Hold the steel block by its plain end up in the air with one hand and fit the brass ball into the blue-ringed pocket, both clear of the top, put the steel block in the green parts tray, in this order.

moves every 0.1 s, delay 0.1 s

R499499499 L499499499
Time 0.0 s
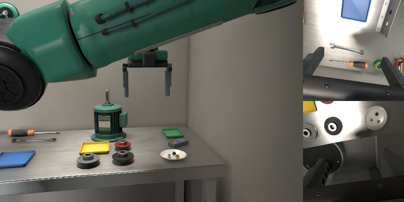C510 R497530424500600500599500517110e543470343 L384522455500600501401500485110e302489414

R501500501500502500500 L501499496499500499500
R503503505500504499500 L503499491496500499500e502498500
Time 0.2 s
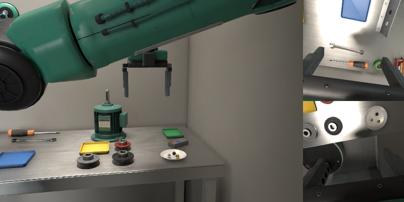C510 R497531425499600500599501516110e543471343 L384522455500600500401500485110e302489414

R507507512500508499500 L508500483491499498500e505492500
R511512519500513500500 L513500475487498497500e506486499
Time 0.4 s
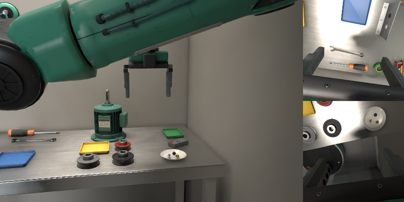C510 R498532426500600500599500512110e543471344 L385522452501600496401500485110e302489414

R515516524501516500500 L516500469484498496500e506493500
R516517526501517500500 L516499466482498495500e507501502
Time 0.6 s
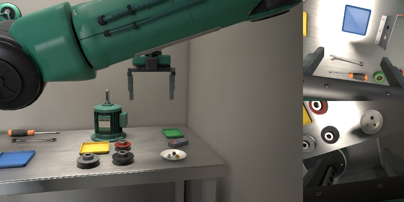C510 R501535431500600500600500502110e544473347 L388522447503599486401501483110e303486414

R515517527501518500500 L517499465481498495500e508501502
R515517527500518500460 L517499465481498495500e507504502
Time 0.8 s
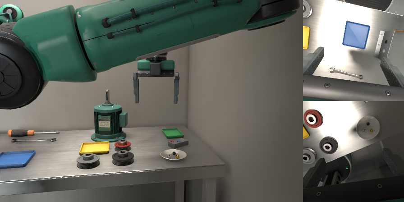C510 R505539437500600500599500489110e544476351 L391522439507596473402502481110e304486414

R515516526500518500460 L517499465481498495500e508512504
R515517527501518499460 L517499466481498495460e506520504
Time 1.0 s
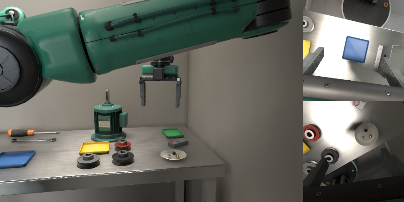C510 R508543443499600499597500475091e544479356 L395522432510591460402502480110e306486414

R515517527501518499500 L517498466481498495460e507521504
R514518527501518500500 L517498466481498495460
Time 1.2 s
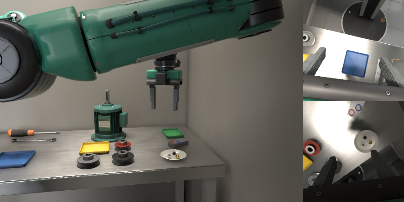C510 R512547449500600500593500462062e543479360 L399522425514584448403502478093e307490415

R513518526501518500500 L517497466481498495480
R513520525501517500500 L518498466481498495500
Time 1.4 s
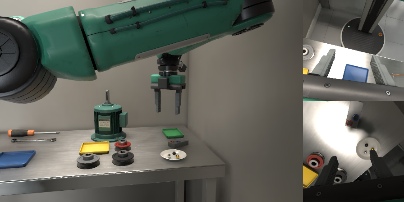C510 R515551455500600499587500450062e541476366 L403522418517576437403502476063e308494416

R512524522501517500500 L517498467481498495500
R511527520501518500500 L517497467481498495500
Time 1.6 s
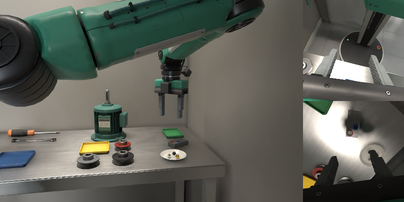C510 R519556460500600499580500440062e538474371 L406522411520565427403502474063e309500416

R507529515501518500500 L517496468482497495500e505528500
R504530509501517500500 L516497469482498495500e504525499
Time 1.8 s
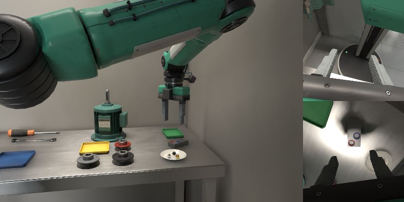C510 R521562464500600499571500429062e536474376 L410521404523554419404501473063e310506417

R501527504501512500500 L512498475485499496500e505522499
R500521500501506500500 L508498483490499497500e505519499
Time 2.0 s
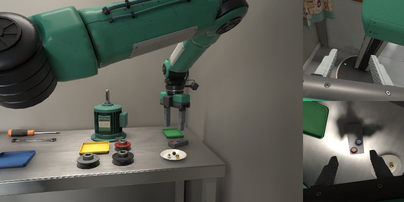C510 R522569466500600499562500421062e534474381 L413521398526543413404500471063e311511417

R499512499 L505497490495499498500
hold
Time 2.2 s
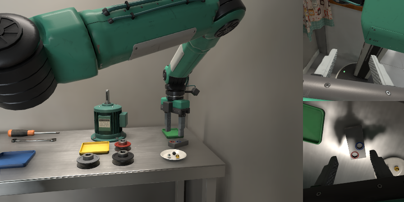C510 R522573466500600500559500420062e534476383 L415520395527537411404500471063e312515416

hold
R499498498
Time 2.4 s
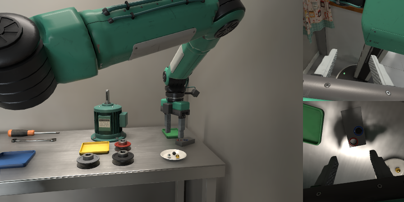C510 R522574466500600500559500420062e534476383 L415520395528536411404500470063e312516416

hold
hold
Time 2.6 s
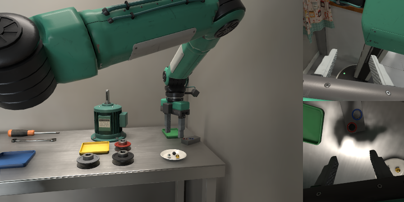C510 R522574466500600500560500420062e534476383 L415520395528536411404500470063e312516416

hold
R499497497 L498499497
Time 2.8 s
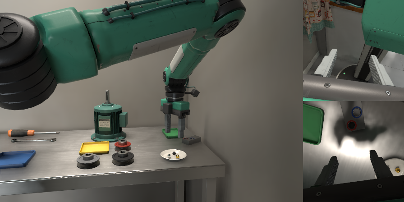C510 R522574466500600500560500420062e534476383 L415520395528536411404500470063e312516416

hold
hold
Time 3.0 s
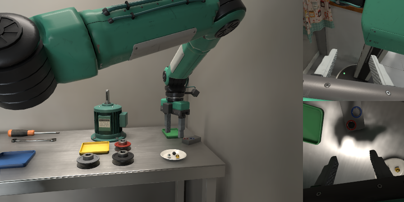C510 R522574465500600500560500420062e534476383 L415520395528536411405500470063e312516416

hold
hold
R502499500501500498500
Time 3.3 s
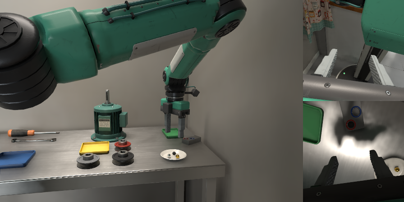C510 R522574465500600500560500420062e534476382 L415520395528536411405500470063e311516416

R505499502503499495500
R511500505506499492500
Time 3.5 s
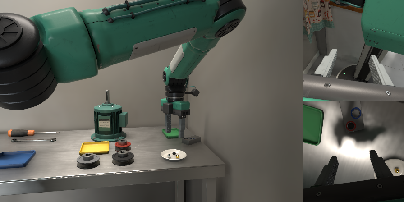C510 R523574466502600501560500420062e534476383 L415520395528536411404500470063e311516416

R516501508508499490500
R520501509509499488500
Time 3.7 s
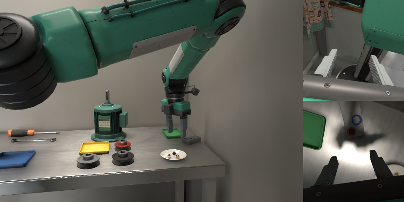C510 R526574467508600506560500420062e534475382 L415520395528536411404500470063e311516416

R520501510510499487500
R519501510510499487500
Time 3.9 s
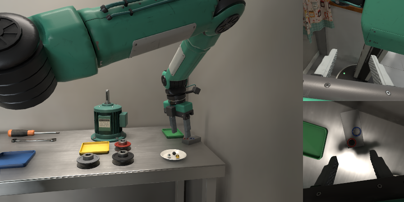C510 R530575469517598512561500421062e533474383 L415520395528536411404500470063e311516416

R518500509510499488500
R513499506508500491500
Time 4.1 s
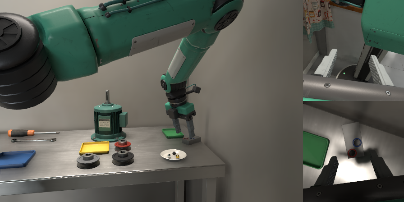C510 R534576472526595519562499421062e532472383 L415520395528536411404500470063e311516416

R508499503505500495500
hold
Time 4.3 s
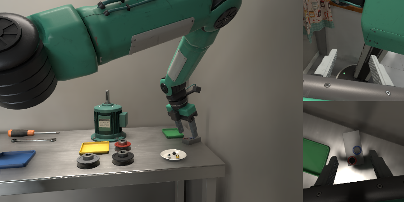C510 R537576473531592524562500421062e532471383 L415520395528536411404500470063e311516416

R501498500501500499500
hold
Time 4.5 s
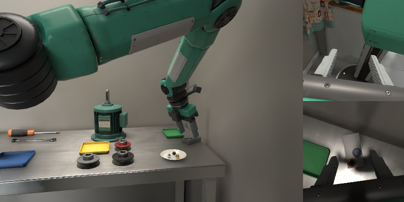C510 R538576473532592525562500421062e532471384 L415520395528536411404500470063e311516416

hold
R499503498500499500494
